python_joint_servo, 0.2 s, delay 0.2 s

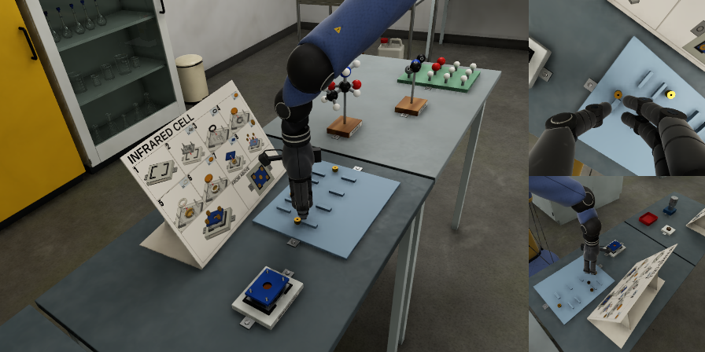R joints 117 4 -135 85 -49 31 -128, 849 33 56, -2 0 -100, 48 -88 -1, 16, tips 0 -20 177, 15 19 178, -15 18 178. Torso joints 622. Camera 491 718 684, 46 -69 -57, -86 -49 -10
arm.servo_j([2.037, 0.069, -2.361, 1.483, -0.861, 0.541, -2.225])
arm.gripper.move(0.016)
arm.move_thumb(0.000, -0.020, 0.177)
arm.move_index(0.015, 0.019, 0.178)
arm.move_middle(-0.015, 0.018, 0.178)
torso.move(0.622)

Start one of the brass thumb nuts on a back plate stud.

arm.servo_j([2.029, 0.073, -2.350, 1.478, -0.874, 0.534, -2.233])
arm.gripper.move(0.017)
arm.move_index(0.015, 0.019, 0.177)
arm.move_middle(-0.015, 0.019, 0.178)
